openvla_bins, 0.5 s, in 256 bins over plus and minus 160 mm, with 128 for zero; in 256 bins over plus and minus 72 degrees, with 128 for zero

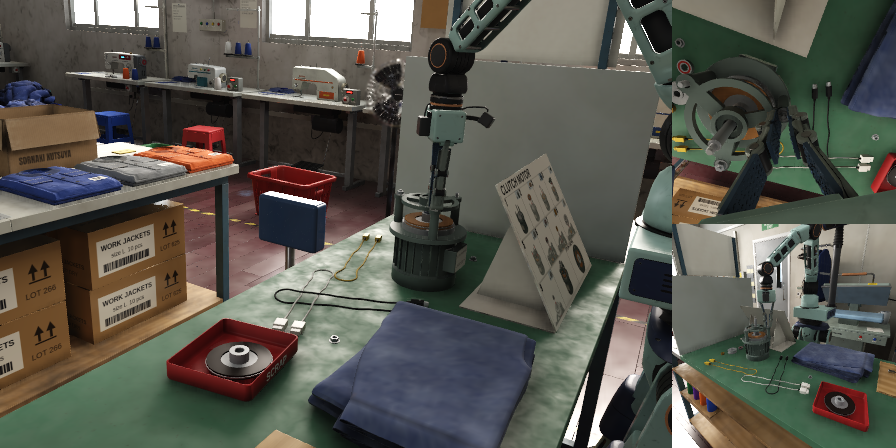R 205 -52 1206, -5 95 30, 6 31 -95, 12. Base. Camera 520, 5 -95 -31

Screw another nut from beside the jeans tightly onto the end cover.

128 127 128 130 91 117 52 128 128 128
